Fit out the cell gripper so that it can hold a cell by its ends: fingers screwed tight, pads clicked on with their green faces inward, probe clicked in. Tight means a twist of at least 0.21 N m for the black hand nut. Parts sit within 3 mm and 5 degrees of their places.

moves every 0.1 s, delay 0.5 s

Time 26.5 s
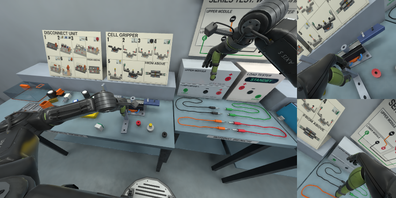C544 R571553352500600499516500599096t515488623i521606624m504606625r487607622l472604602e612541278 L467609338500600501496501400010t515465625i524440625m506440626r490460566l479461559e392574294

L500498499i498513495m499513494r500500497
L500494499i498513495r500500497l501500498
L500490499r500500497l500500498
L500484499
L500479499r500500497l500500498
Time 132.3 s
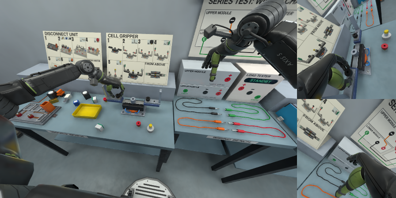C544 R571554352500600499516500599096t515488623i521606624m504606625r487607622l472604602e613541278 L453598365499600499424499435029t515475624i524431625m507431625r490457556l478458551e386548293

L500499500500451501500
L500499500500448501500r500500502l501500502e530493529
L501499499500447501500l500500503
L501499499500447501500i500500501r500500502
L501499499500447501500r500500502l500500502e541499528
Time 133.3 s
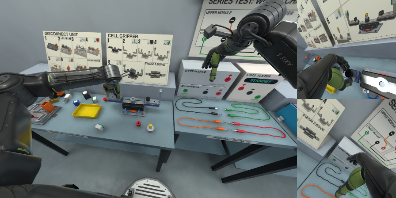C544 R571554352500600500516500599096t515488623i521606624m504606625r487607622l472604602e612541278 L453598365501600501577499436031t515476624i524430626m507430625r490458562l478460557e406543309

L500497499500480500500t501495499i500503499m500502499
Lt502483496i499507498m499507497r500500498l500500499
Lt503471491i498512496m499511495r500500497l500500497
L498499499500500500500t504464485i497517493m499515493r500500497l501500497
Lt503466486i498516494m500513494r500500497
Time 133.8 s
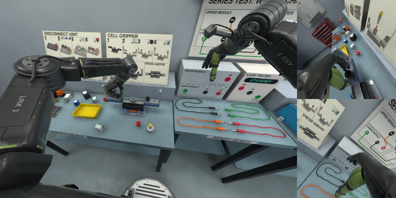C544 R571554352500600500516500599096t515488623i521606624m504606625r487607622l472604602e612541278 L453598364500600500598500518027t515477625i524435626m507434626r490459566l479461559e427533316

L498499498t503468487m500512495r500500497l501499498
L498499498500512500500t502472490i498513495m500511496l500500498
L498499498500533500500t502475491i498511496m499510496r500500497l500500498e484490493
L498499498500548500500t501479493i498509497m499508497l500500498
L497500498499554500500t501482495i499508498m499507498r500499497l500499498
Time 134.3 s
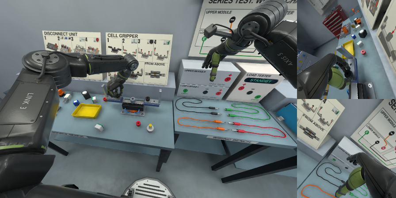C544 R570554352500600499516500599096t515488623i521606624m504606625r487607622l472604602e612541278 L453598365500600500596500528019t515472624i523439625m506438624r490460563l479461557e428533316

L497500498499554500500t500483495i499507498m500505498l500499498e464492482
L497500498500553499500t500484496
L498500498500553499500t499485496m500503499r500499499l500499499
L498500498500554500500i498507498l500499499e459505474
L498500498500554500500r499499499
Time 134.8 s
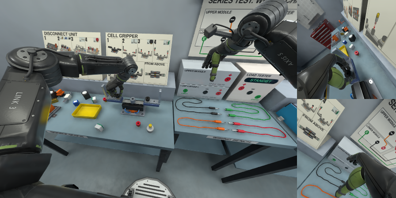C544 R570554352500600500516500599096t515488623i521606624m504606625r487607622l472604602e612541278 L453598365500600500597500477019t516472624i524438625m506438624r490460559l479460553e417528312

L498500498500552500500r499499499
L498500498500548500500e472512477
L497500498500543499500t498485496i499509497m500505498r500499499
L497500498500539499500
L498500499501537499500
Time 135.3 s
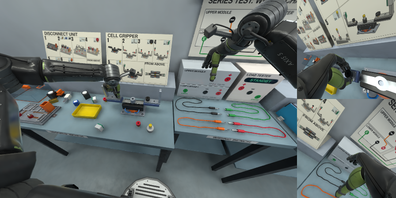C544 R570554352500600500516500599096t515488623i521606624m504606625r487607622l472604602e612541278 L453598365500600499524499403020t516473624i524437625m506438624r490458557l478458551e396529300

L498500499501536499500
L498500499501536500500e498525504
L498500499500538500500e501533508
L498500500500541500500i498510497m500507498e508534514
L498500500500545500500
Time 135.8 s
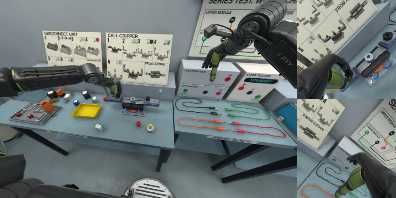C544 R571554352500600499516500599096t515488623i521606624m504606625r487607622l472604602e612541278 L453598365500600499455499411020t516471624i524437626m506437625r490457556l478458551e387535292

L498500499500549499500
L498500499500552499500
L498500500500554500500
L498500500501553500500t500490497i499507498m500505498
L498500499501553500500t500497499i500502499m500502499
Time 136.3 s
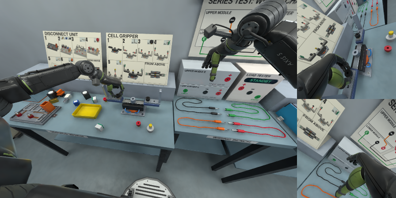C544 R571554352500600500516500599096t515488623i521606624m504606625r487607622l472604602e612541278 L453598365499600499407499463020t515471624i524437625m506436625r490457556l478458551e390548298

L499499499500544500500t500501500i500499500m500499500
L499499499499506501500t500504500i500497500m500497500e510497505
L498500499500467501500t500505500i500495500m500495500
L497499498501451500500m500496500
L498498498501447500500t500502500e452500470
